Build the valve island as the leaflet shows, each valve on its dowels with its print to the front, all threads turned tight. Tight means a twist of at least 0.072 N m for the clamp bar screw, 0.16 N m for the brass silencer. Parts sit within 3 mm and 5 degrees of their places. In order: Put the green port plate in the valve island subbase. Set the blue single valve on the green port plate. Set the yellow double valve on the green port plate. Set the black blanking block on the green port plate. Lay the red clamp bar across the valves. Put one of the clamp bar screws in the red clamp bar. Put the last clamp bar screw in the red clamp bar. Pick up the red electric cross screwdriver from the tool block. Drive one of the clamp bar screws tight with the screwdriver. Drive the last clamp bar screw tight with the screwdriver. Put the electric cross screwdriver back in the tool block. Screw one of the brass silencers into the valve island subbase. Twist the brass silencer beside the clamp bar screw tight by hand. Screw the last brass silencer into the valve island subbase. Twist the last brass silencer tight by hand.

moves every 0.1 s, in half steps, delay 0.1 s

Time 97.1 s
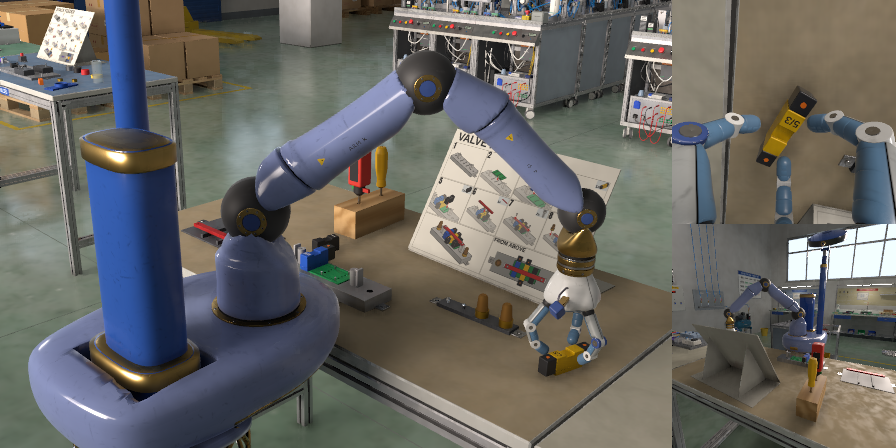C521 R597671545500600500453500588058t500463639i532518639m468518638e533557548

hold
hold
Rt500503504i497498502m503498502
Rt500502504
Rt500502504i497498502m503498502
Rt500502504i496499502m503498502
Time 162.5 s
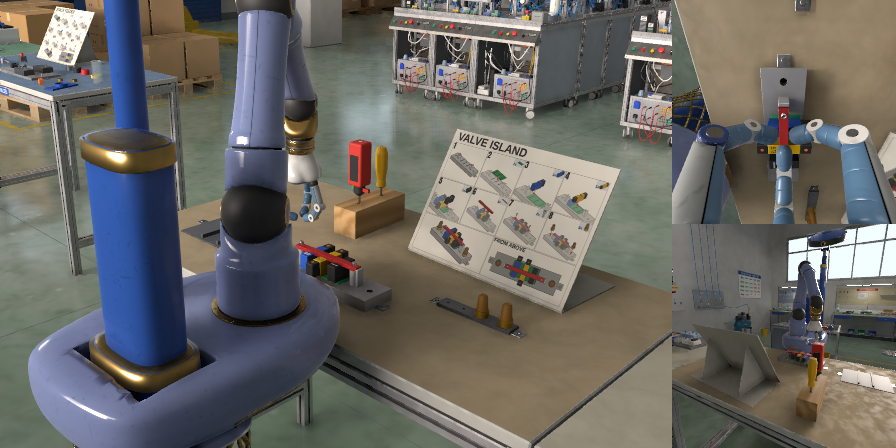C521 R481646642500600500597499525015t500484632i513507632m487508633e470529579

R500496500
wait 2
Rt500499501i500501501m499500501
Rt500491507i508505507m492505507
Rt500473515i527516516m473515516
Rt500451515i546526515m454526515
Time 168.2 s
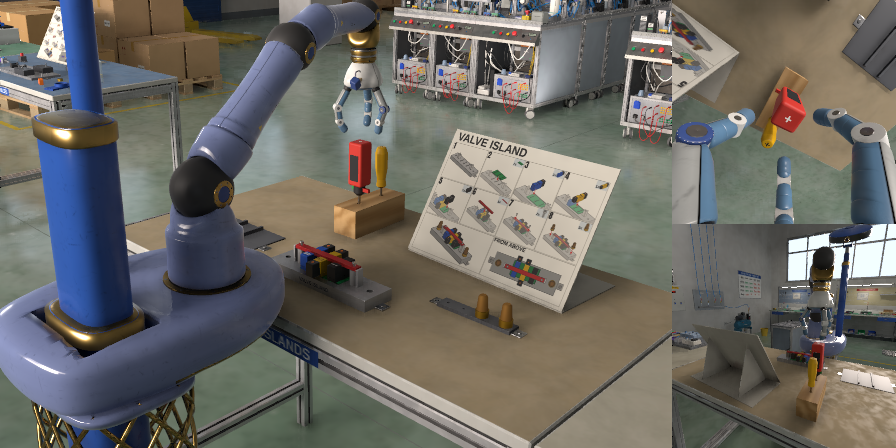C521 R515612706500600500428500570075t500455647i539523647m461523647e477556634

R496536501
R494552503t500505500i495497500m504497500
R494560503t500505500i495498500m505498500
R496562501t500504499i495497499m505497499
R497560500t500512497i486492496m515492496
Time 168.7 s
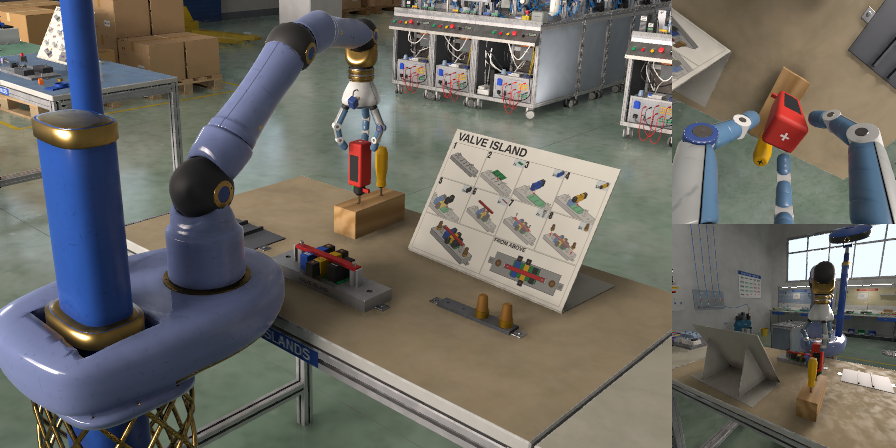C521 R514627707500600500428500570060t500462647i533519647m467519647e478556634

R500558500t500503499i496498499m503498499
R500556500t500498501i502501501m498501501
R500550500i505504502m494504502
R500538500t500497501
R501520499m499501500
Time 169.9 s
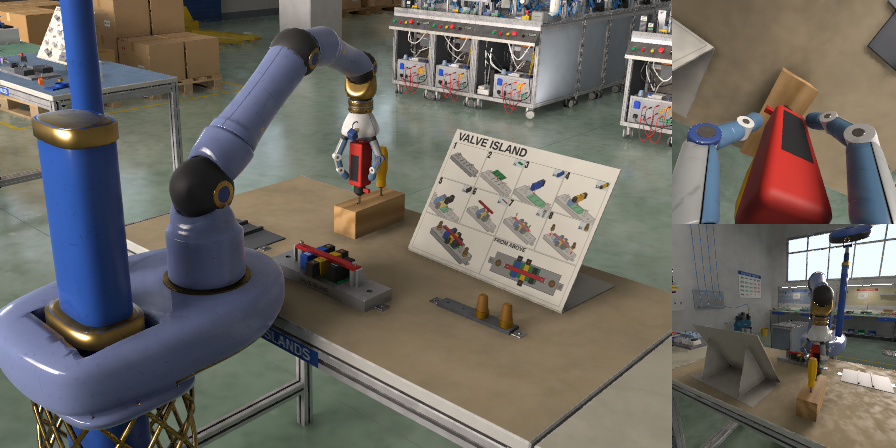C521 R514641707500600500428500570052t500467647i530517647m470517646e479559635

Rt500505500i500500499m504498500
R500500500t500505500i500501500m504498500
Rt500502500m501499500
Rt500509496i485491495m512493495
Rt500519492i472483487m525486488
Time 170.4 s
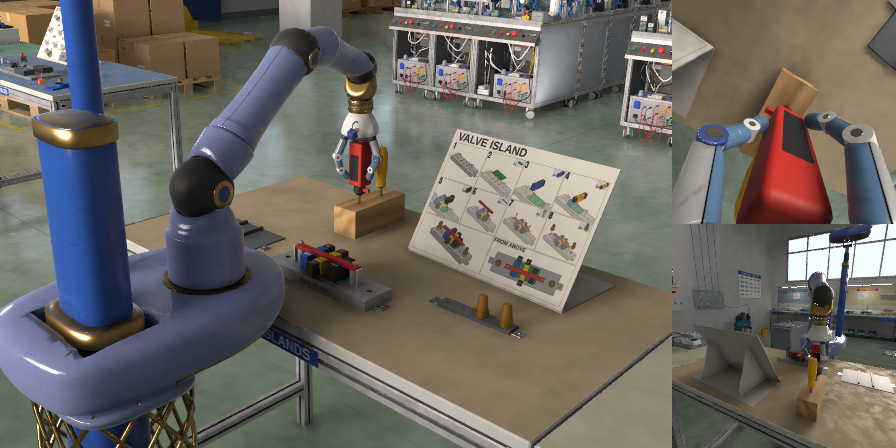C521 R514641707500600500428500570046t500472647i530518647m473516647e479559635

Rt500526486i464479478m533481479
Rt500525487i466481479m533483480
Rt500524488i466481480
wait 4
R500496500
hold
hold
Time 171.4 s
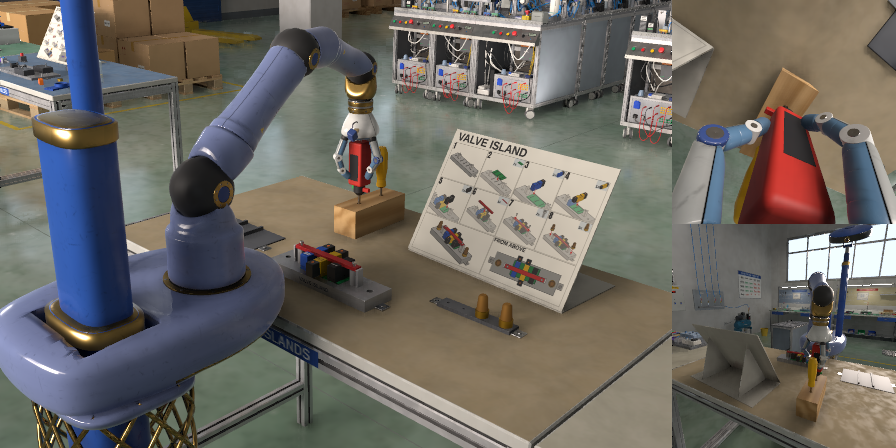C521 R514642707500600500428500570040t500475645i527515646m475513646e479559635

R499478499
R499460499
R500446500i466482480m533485481
R500436500
R499426499
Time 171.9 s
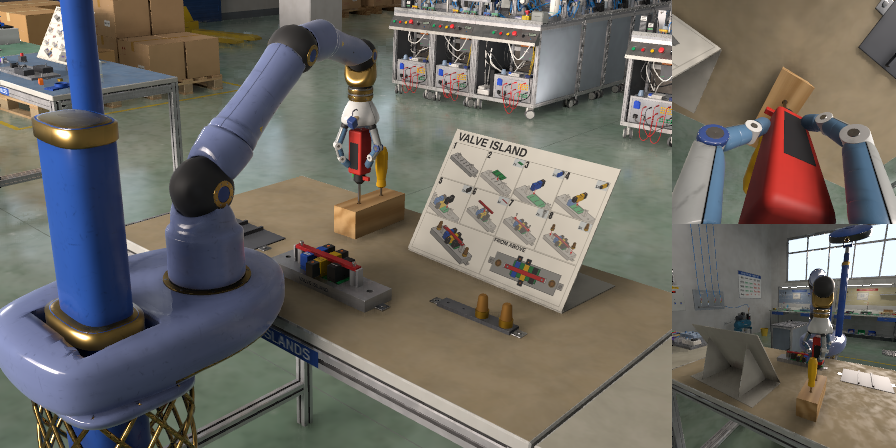C521 R514631707500600500428500570040t500475645i527515646m475514646e478556634

R496422493500502500500
R484430468500508500500
R467442437500514500500
R452456409501520501500
R447472394500524503500
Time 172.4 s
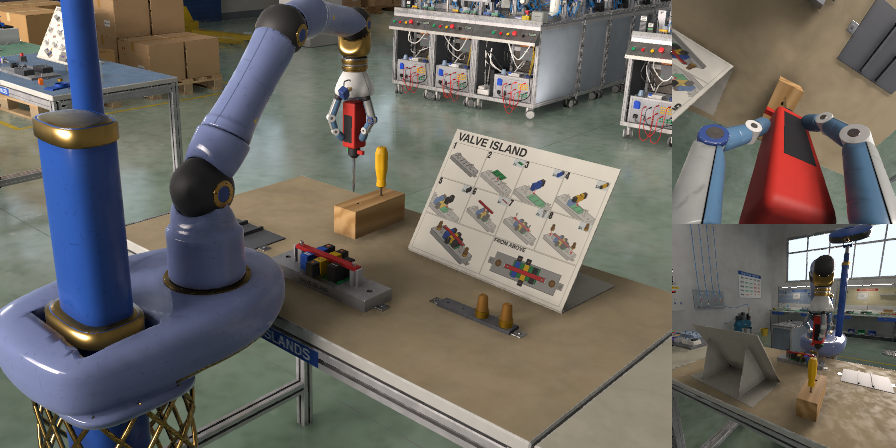C521 R507614695501600501436499577040t500475645i527515646m475514646e471542621

R445486387499526501500
R447494386499526501500
R449500383499526501500t500523489m534485480
R451508382499526501500
R452514383499526501500
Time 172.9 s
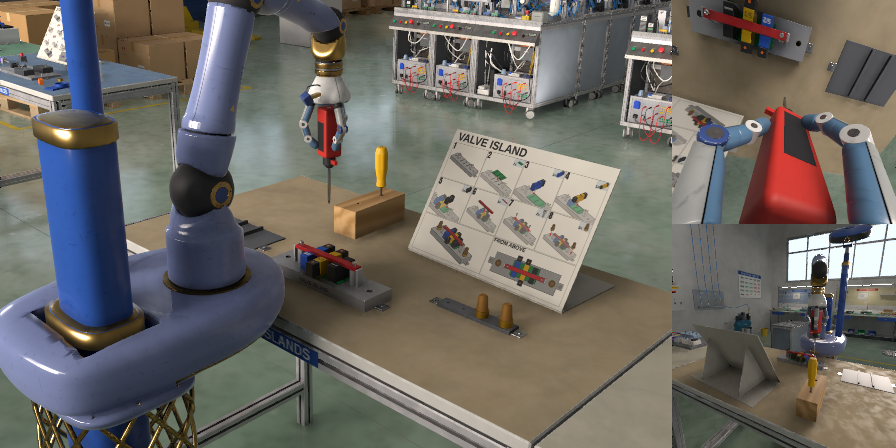C521 R493613664501600502456499590040t500475645i527515646m476514646e452527595

R452514386497526503500
R458512394497524503500
R462512410499520501500
R475516442497512500500i465483480m534486480
R488518472496506501500
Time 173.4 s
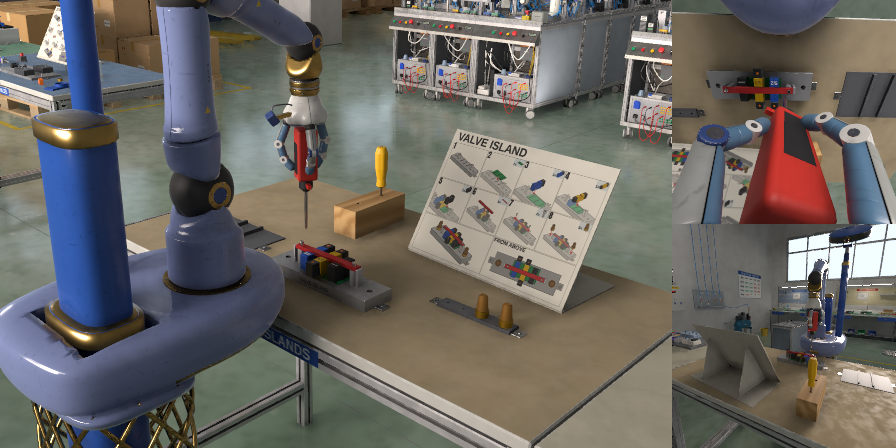C521 R483618638501600502475499597040t500475645i527515646m476514646e436524577

R499512493
R500504497
R499498499500500500500
R500498500
hold
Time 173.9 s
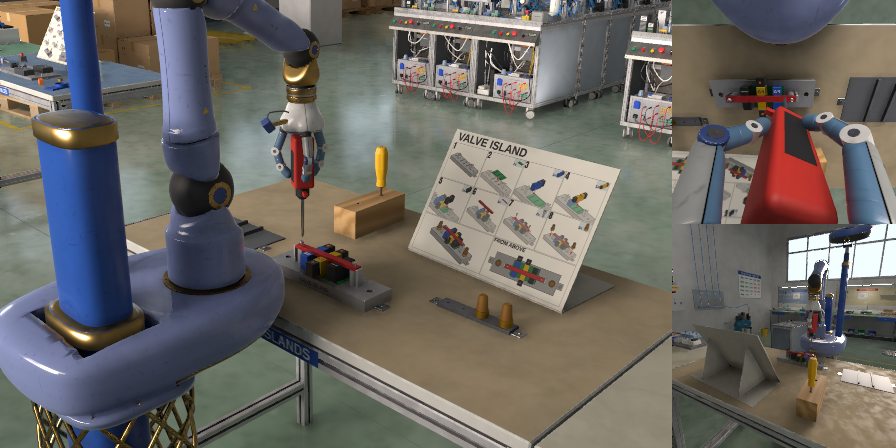C521 R482619637500600500476500597040t500475645i527515646m476515646e436524577

hold
hold
Rt500522490i464483479
hold
hold
R500500500
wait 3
R496502513501500499500
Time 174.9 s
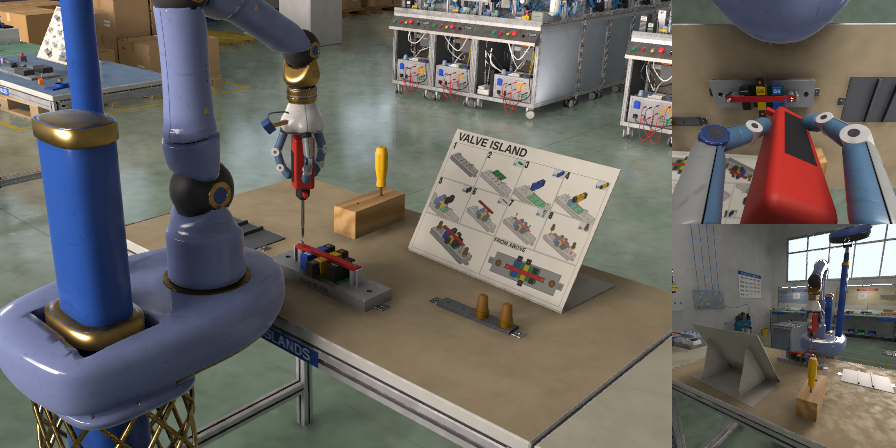C521 R483620637500600500476500597040t500475645i527515646m476515646e436524577

R490506524
R492510523500500497500
R496512516
R497506506501500499500t500521490i463483478m534485479
R499500501
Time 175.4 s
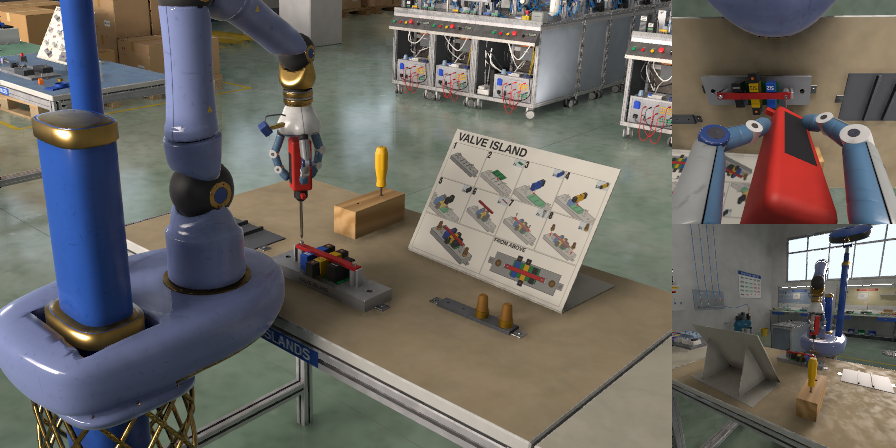C521 R481623642502600501476500597040t500475645i527515646m476515646e438524580

hold
hold
hold
R500500500
R500502500
R500504500
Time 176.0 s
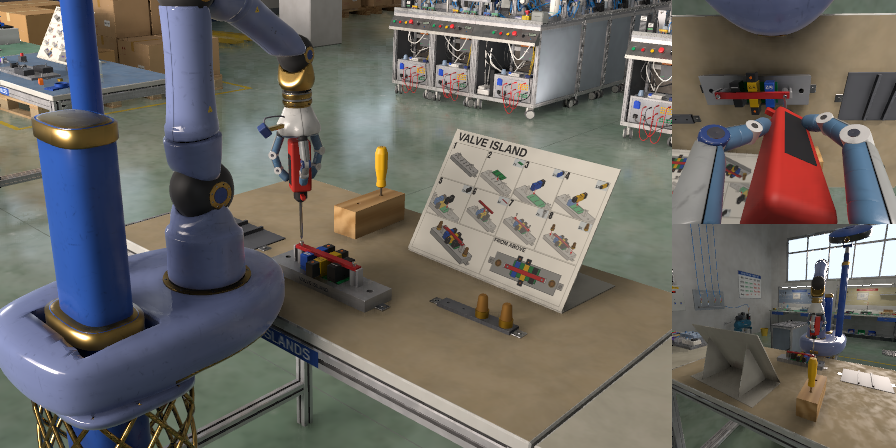C521 R481623642502600501476499597040t500475645i527516646m476515646e439524580

R500504500
R501504499
R500502497
R499502499
R500504500
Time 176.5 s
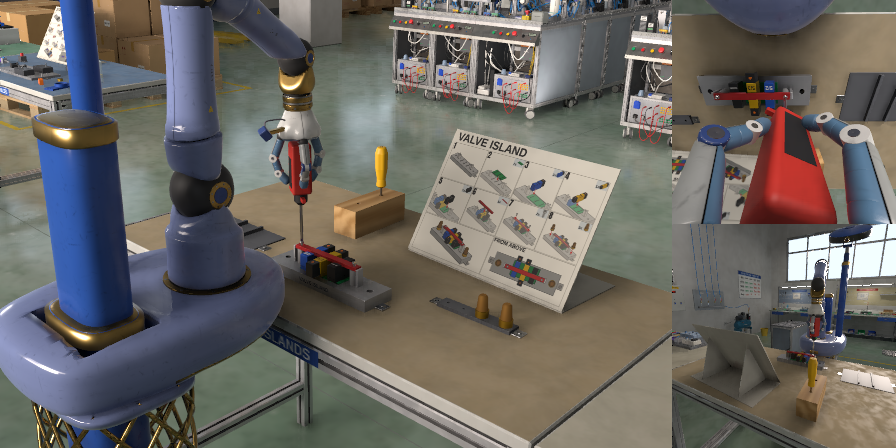C521 R481624642502600501476499597040t500475645i527516646m476514646e439524580

R500498500t500520491i463484479m535486479
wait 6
R500500500
R500502500
R500504500
R500506500
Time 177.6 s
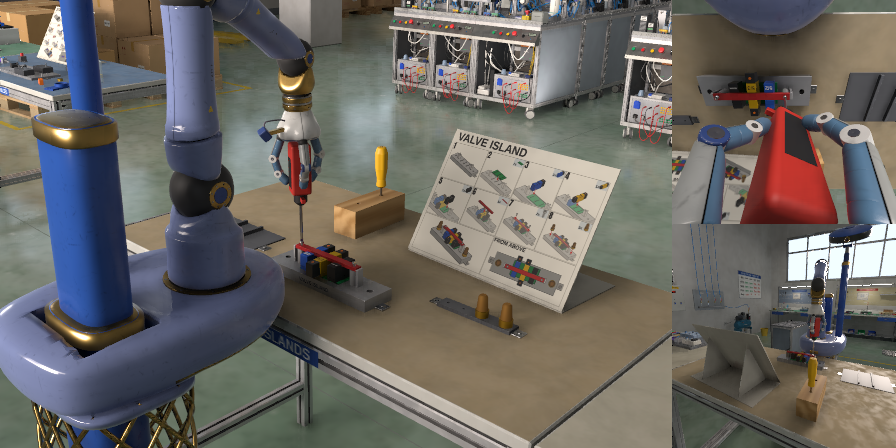C521 R481625642502600501476499597040t500475645i527516646m476515645e439524580

hold
hold
hold
R500506500
hold
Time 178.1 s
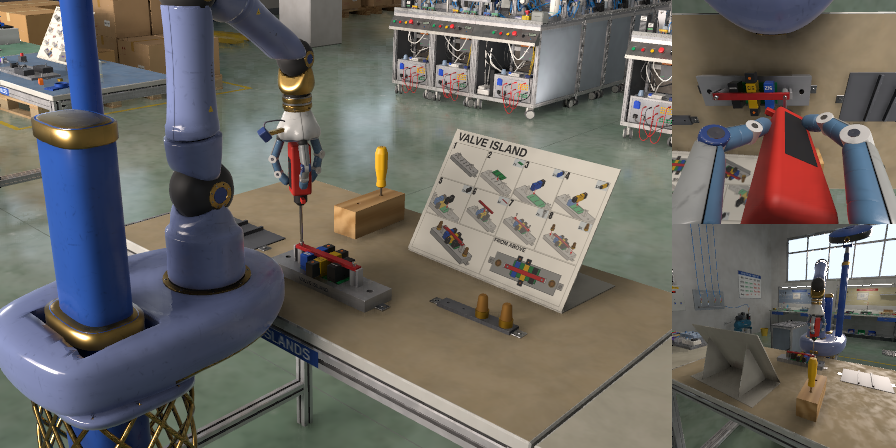C521 R481625642503600502476499597040t500475645i527516646m476515645e439524580

Rt500519492i464485480
hold
hold
Ri463485479
R500506500
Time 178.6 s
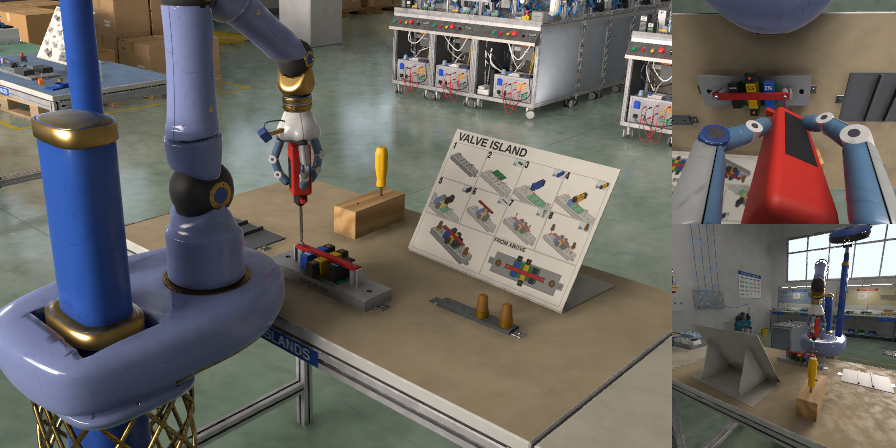C521 R481625642503600502476499597040t500475645i527516646m476515645e439524580

hold
hold
hold
hold
hold
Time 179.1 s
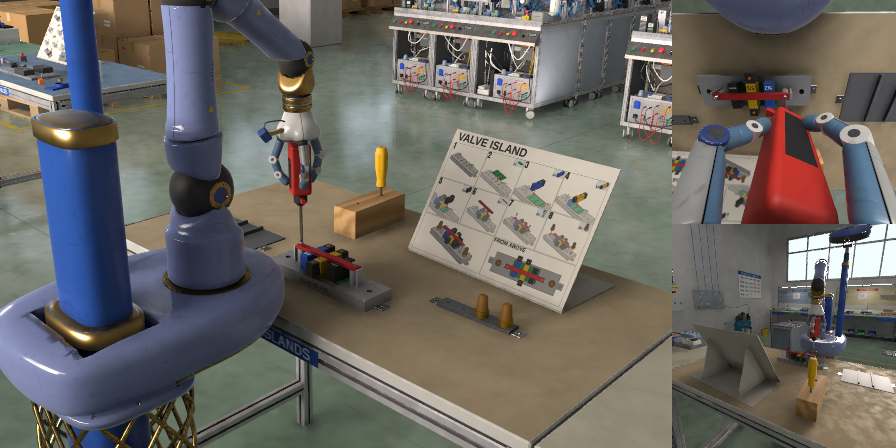C521 R481625642503600501476499597040t500476645i527516646m476515645e439524580

R500506500
hold
hold
hold
Rt501518492m536487478
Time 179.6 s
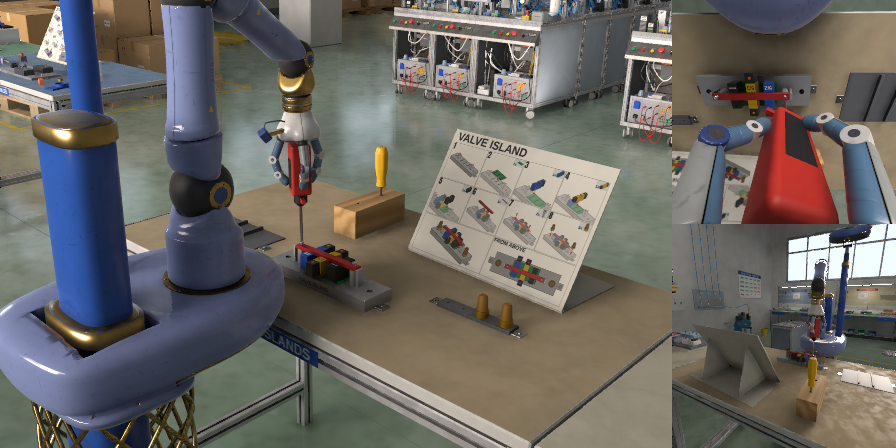C521 R481625642503600501476499597040t500476645i527516646m476515645e439524581

hold
hold
hold
hold
R501506499
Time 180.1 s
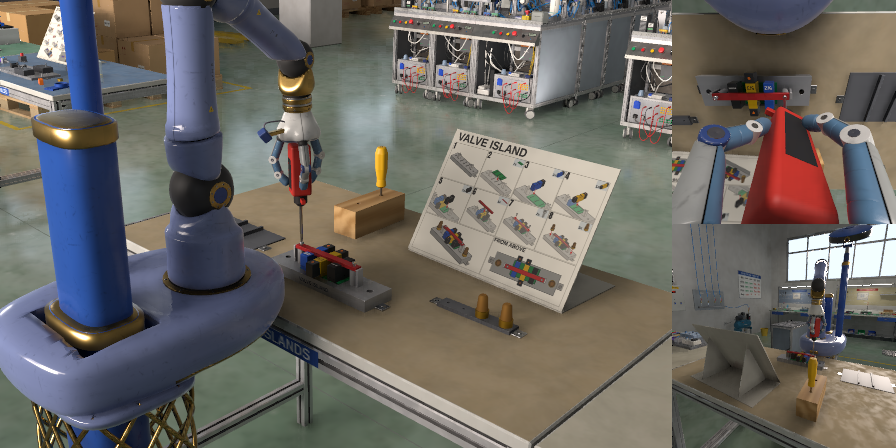C521 R481625642502600501476499597040t500476645i527516646m476515645e439524581

hold
Rm535487479
hold
hold
R499506499
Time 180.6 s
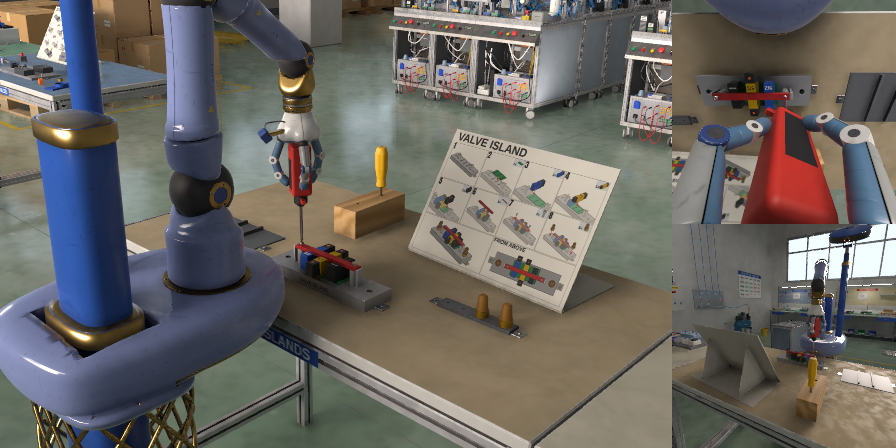C521 R481625642502600502476499597040t500476645i527516646m476515645e440524581

hold
R500506500
Rt501517493m536487479
hold
hold
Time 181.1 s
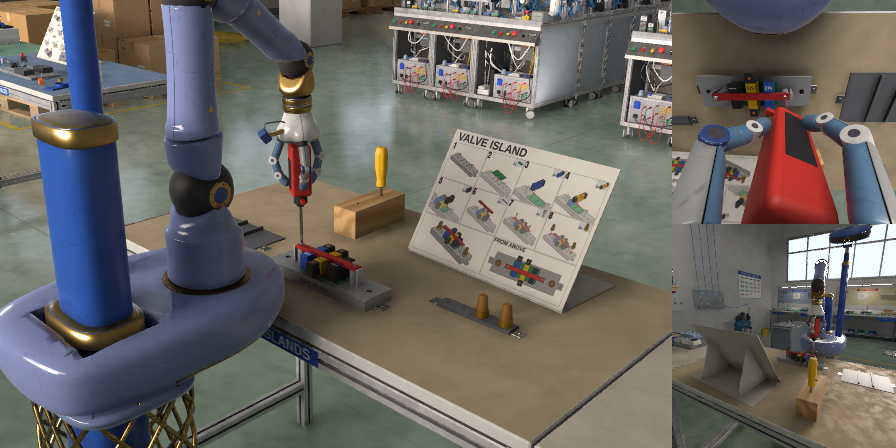C521 R481625642502600502476499597040t500475645i527516646m476515645e439524581

hold
R500506500
hold
hold
hold
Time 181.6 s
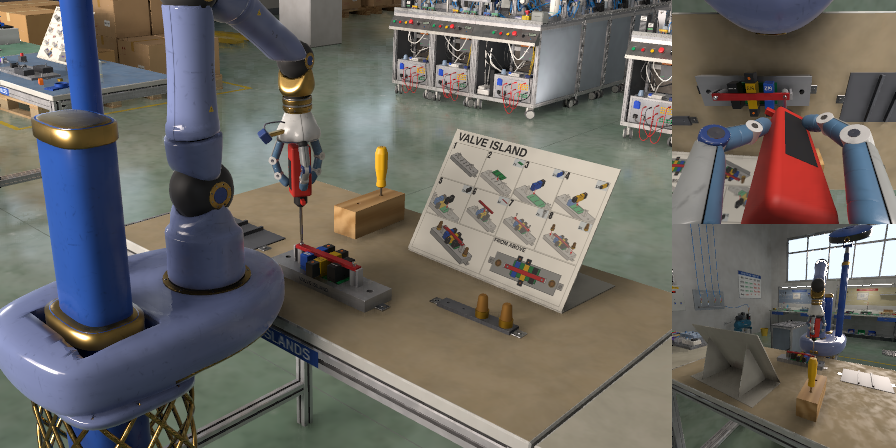C521 R481626642502600502476499597040t500475645i527516646m476515645e440524581

hold
hold
R500506500
hold
hold
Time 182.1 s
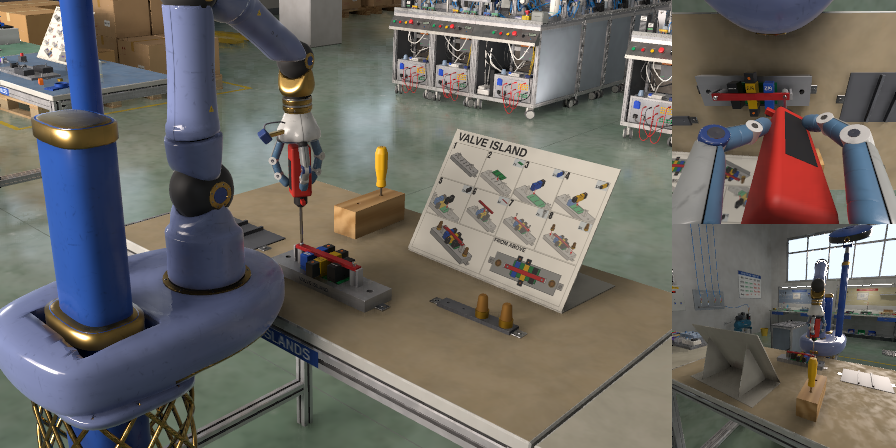C521 R481626642502600501476499597040t500475645i527516646m476515645e440524581

hold
hold
hold
R500506500
hold
